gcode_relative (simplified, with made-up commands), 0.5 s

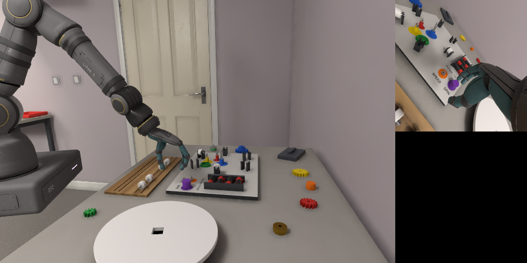R 489 -9 78, 0 0 -100, 99 -17 0, 42, tips 13 12 104, 20 66 106, 5 67 105. Base. Camera 504 -663 319, 9 97 -22, 99 -10 -5

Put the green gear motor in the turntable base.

G91 G1 X0.0 Y0.4 Z0.0 A0.0 B0.0 C0.0 S42.2
M100 (base) 15.8 72.7 -2.6
